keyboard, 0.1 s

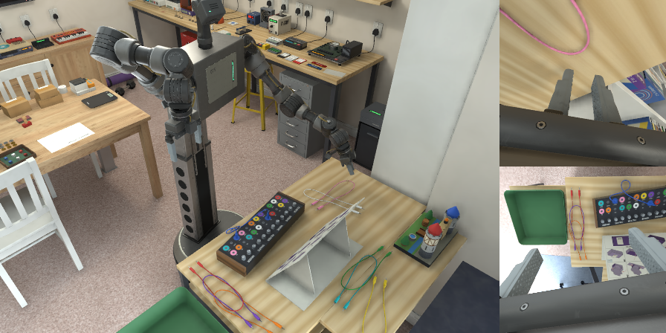R -218 728 1026, 0 100 0, 56 0 83, 110. L 501 1244 1538, 41 91 -10, 24 0 97, 25. Base. Camera 2115, -1 62 79, 100 2 0

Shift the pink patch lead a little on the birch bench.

L> f5
